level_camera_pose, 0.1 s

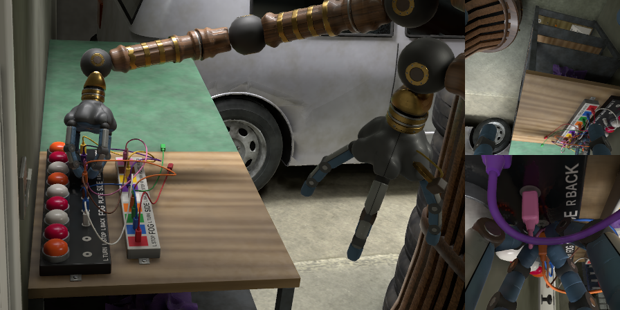R -293 822 1621, 2 82 -57, 73 -41 -55, 18, tips 0 -18 179, 18 0 179, 1 19 180, -19 0 180. L 287 563 1050, -9 98 19, -35 15 -93, 195, tips 0 110 179, 110 0 179, 0 -110 179, -110 0 179. Base. Camera 885, 4 42 91, 100 -10 0
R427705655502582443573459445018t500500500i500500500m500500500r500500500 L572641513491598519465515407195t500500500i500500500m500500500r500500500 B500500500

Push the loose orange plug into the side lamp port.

R427706654502582443573460445003t500500499m489486492r514510492
